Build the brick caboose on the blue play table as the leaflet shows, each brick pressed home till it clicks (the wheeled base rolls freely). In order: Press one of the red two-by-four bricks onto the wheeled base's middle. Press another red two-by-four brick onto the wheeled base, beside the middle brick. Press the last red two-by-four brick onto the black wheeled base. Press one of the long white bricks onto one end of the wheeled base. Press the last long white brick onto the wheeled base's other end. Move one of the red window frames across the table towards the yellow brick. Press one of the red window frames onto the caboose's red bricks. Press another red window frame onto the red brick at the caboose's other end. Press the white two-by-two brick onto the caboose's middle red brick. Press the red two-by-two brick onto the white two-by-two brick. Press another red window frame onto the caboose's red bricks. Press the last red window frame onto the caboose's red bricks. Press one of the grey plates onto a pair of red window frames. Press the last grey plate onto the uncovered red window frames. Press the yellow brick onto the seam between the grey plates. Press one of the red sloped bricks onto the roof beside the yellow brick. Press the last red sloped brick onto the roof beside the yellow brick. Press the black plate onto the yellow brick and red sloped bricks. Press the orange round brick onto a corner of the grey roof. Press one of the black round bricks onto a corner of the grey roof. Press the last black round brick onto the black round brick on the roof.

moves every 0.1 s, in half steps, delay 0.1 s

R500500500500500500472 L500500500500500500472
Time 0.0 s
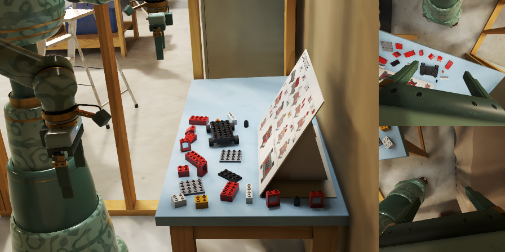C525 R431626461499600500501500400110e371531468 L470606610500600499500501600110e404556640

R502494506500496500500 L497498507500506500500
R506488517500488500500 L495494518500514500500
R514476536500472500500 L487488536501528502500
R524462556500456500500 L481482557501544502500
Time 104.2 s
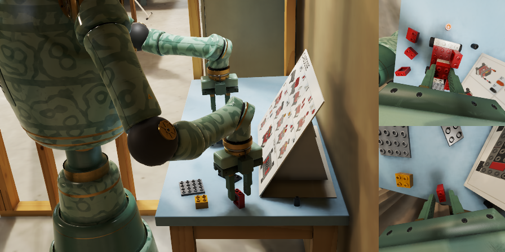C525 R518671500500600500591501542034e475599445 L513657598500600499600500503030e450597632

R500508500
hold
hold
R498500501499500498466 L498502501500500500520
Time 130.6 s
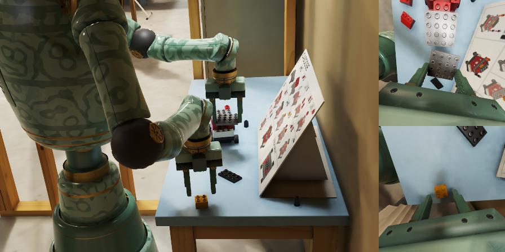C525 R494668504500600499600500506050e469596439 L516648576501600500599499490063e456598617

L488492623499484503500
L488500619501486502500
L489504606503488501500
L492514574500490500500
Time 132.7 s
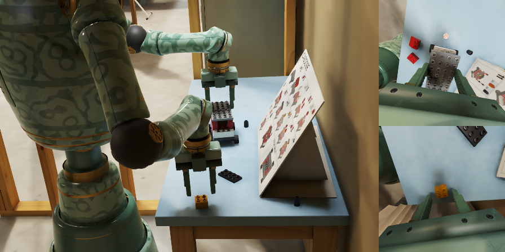C525 R494668504500600499600500506050e469596439 L513653603499600501600501503063e448599632

hold
L499512503
L499506503
L499504503
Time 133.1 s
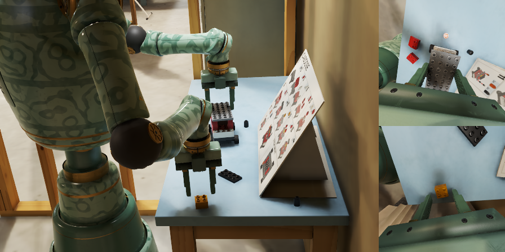C525 R494668504500600499600500506050e469596439 L513654603499600500600501503063e448599632

hold
hold
hold
hold
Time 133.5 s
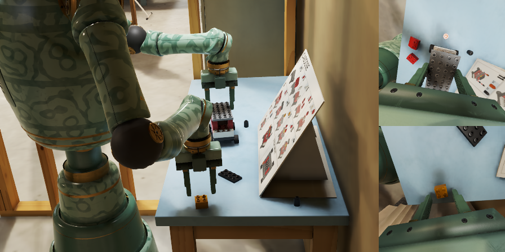C525 R494668504500600499600500506050e469596439 L513654603499600500600501503063e448599633

R499508498
R497516499
R498524501
R500526500
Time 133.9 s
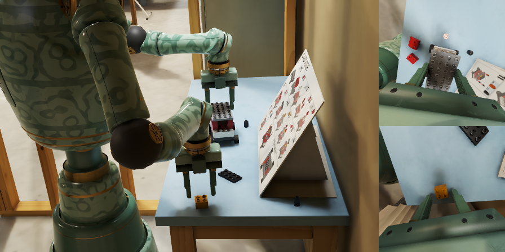C525 R494670504500600499600500506050e468597440 L513654603499600500600501503063e448599633

R500520500
R498514501
R500508500
hold
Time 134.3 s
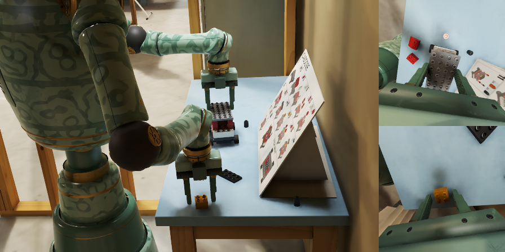C525 R494674504500600499600500506050e468598441 L513654603499600500600501503063e448599633

R500500500
R500500500500500500460 L500504500498500501520
R500500500500500500460
R500500500500500500469
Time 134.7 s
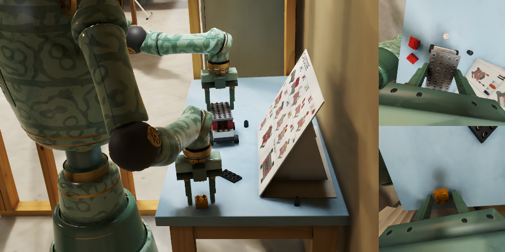C525 R494674504500600499600500506031e468598441 L513654603499600500600501503083e448599632

hold
hold
hold
R499480503 L500478500
R501458509 L497458499
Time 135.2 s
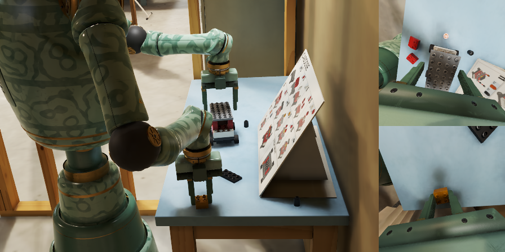C525 R494674504500600499600500506031e468598440 L513654603498600500600502503083e448599633

R507434533 L485456498503506501500
R511416562 L466468495504516500467
R517408591 L433488488506534498500e460516523
R523408611 L400508485509550499500e434528527
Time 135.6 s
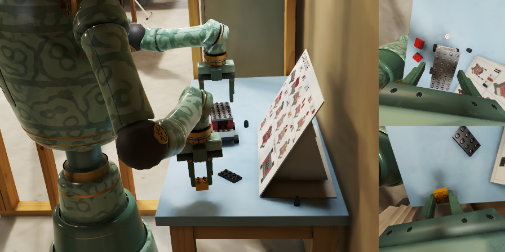C525 R496657516500600500600500506031e475601447 L506646602500600503599500490050e444599637

R524422620 L381536481511558498500
R525444622 L383560479511560498500
R524470620501502502500 L403576481508550497500
R524488620e534512621 L429578486506536498500
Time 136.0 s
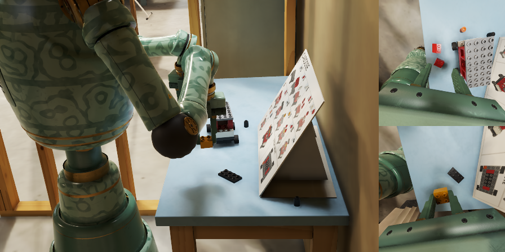C525 R501645539500600499600500506031e489606473 L484655598504600509589500454050e426606642

R523496618e518508621 L461562494503520498500
R524498620e511500618 L485540498
R526500619e506492617 L497518499
R523500618502502499500e500484616
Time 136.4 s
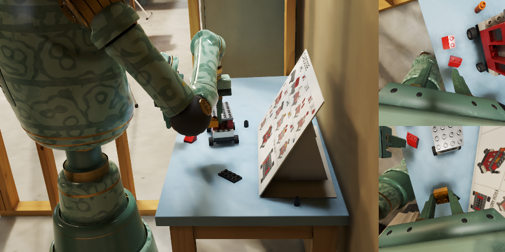C525 R507644567499600499600501505031e493606500 L477667597507599510582500443050e421607641

R524500620 L500500500
R523500615
R518504600
R514510579
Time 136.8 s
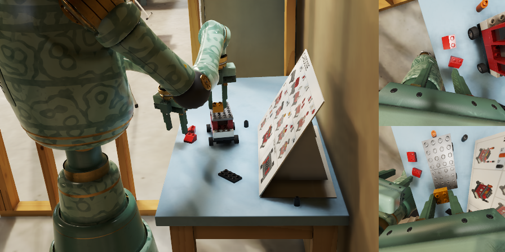C525 R512644589499600498600501504031e493598524 L477667597507599510583500444050e421607641

R509518544
R505524516
R503518501
hold
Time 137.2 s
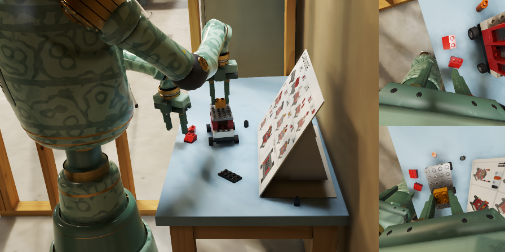C525 R513648597500600499600500504031e493595529 L477667597507599510583500444050e421607641

hold
hold
R499504503
R499506503
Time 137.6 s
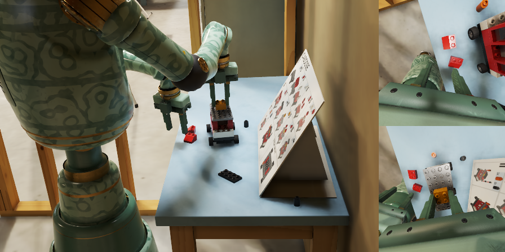C525 R513649598500600499600500504031e492595529 L477667597507599510583500444050e421607641

R499504503
R499504503
R500504500
R500504500
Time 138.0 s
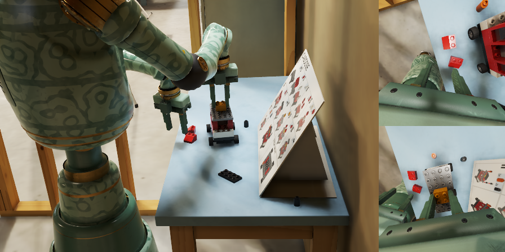C525 R514650598500600499600500504031e492595529 L477667597507599510583500444050e421607641

R502504499
R502504499
R502512499
R501520497
